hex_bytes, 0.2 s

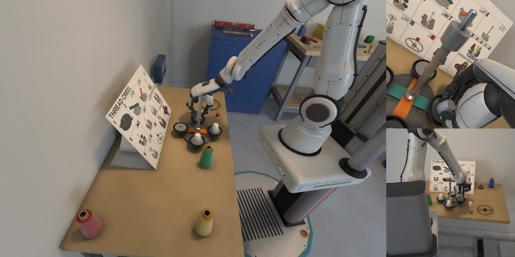R 74 590 784, -1 100 1, -98 -1 17, 19, tips 21 44 176, 34 85 178, 9 85 177, -14 61 79, -31 59 72. Base. Camera 666, 5 66 75, 100 -8 0

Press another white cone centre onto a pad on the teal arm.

7FF7FC80C800800800F78800800800800800800800800800800800800800800800800800800
